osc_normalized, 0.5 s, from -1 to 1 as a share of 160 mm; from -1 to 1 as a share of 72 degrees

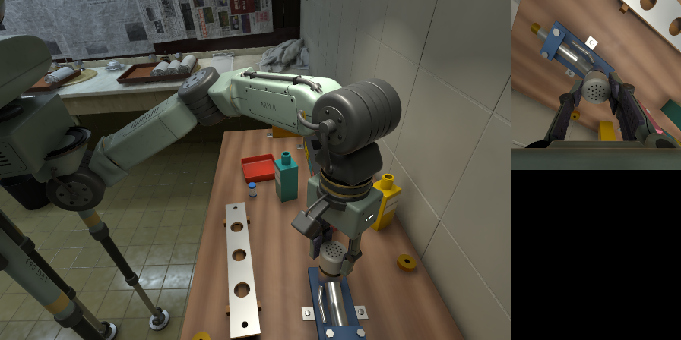R 715 -316 99, 0 0 -100, -46 89 0, 41. Camera 570 -562 482, 10 79 -60, 98 -18 -8

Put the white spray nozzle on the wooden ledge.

[-0.003, 0.000, 0.002, 0.000, -0.001, 0.826, 0.49]
